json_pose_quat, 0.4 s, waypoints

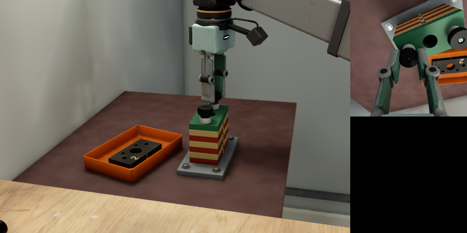R 676 -441 124, 0 0 -100, 34 94 0, 24. Base. Camera 490 371 399, 29 -88 -36, -95 -30 -3
{"arm": {"position": [0.676, -0.441, 0.124], "rotation": [0.002, 0.173, 0.985, 0.000], "gripper": 0.024}, "base": [0.000, 0.000, 0.000]}

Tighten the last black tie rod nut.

{"arm": {"position": [0.675, -0.441, 0.124], "rotation": [0.000, 0.652, 0.758, -0.001], "gripper": 0.018}}
